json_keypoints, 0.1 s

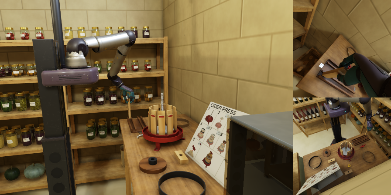R 363 380 160, 0 -13 -99, 100 0 0, 11, tips 15 33 125, 24 59 125, 7 60 125, -10 40 63, -22 40 57. Base. Camera 199 -1204 515, 19 96 -20, 98 -20 -3
{"arm": {"points": [362.9, 396.1, 278.7, 347.7, 380.0, 159.8, 378.8, 379.9, 159.9], "thumb": [14.8, 33.1, 124.5], "index": [24.3, 58.9, 125.4], "middle": [6.8, 59.5, 125.3], "ring": [-9.6, 40.0, 63.4], "little": [-21.6, 39.6, 57.5]}, "base": [0.0, 0.0, 0.000]}

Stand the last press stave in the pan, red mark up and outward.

{"arm": {"points": [367.2, 387.3, 321.0, 357.7, 370.6, 202.1, 377.7, 371.5, 202.0], "thumb": [15.0, 37.4, 123.6], "index": [23.8, 57.1, 124.8], "middle": [6.7, 57.5, 124.5], "ring": [-9.7, 40.0, 63.7], "little": [-21.3, 39.6, 57.5]}}
